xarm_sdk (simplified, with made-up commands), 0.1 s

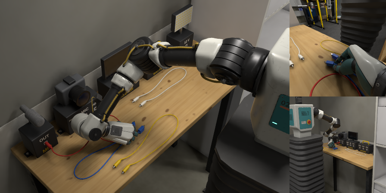R 25 -508 16, -63 -8 -77, -27 95 12, 0, tips 16 38 125, 16 54 126, 7 43 72, -10 40 64, -21 39 57. Base. Camera 710 9 1018, -60 -40 -69, -56 83 1
arm.set_servo_cartesian([25.3, -507.6, 15.8, 171.3, -38.5, -158.6])
arm.set_gripper_position(0)
arm.move_thumb(15.7, 37.6, 124.8)
arm.move_index(16.2, 54.3, 126.4)
arm.move_middle(6.7, 43.4, 71.9)
arm.move_ring(-9.7, 40.3, 63.8)
arm.move_little(-21.0, 39.1, 57.5)
base.move(0.0, 0.0, 0.0)

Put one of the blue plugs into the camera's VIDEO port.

arm.set_servo_cartesian([29.4, -508.8, 17.7, 173.3, -38.5, -158.8])
arm.move_thumb(15.6, 45.3, 122.5)
arm.move_index(17.1, 46.4, 123.2)
arm.move_middle(6.7, 43.4, 68.9)
arm.move_ring(-9.7, 40.3, 60.8)
arm.move_little(-21.0, 39.1, 55.5)
base.move(0.0, -0.2, 0.0)
